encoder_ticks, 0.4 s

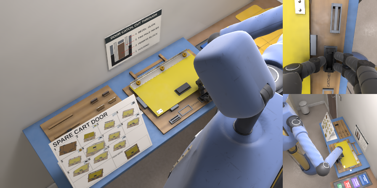R joints 74 92 -115 123 -55 -20 -51, 348 -583 26, -3 0 -100, -97 25 3, 19, tips 0 -22 176, 15 20 178, -15 20 177. Torso joints 910. Base. Camera 17 407 1402, 36 -46 -81, -79 -62 1
2888,3091,736,3447,1425,1817,1470,19,0,-22,176,15,20,178,-15,20,177,910,0,0,2048

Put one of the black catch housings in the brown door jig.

2882,3094,733,3455,1441,1798,1467,4,0,-9,171,15,9,174,-15,10,174,910,0,0,2048
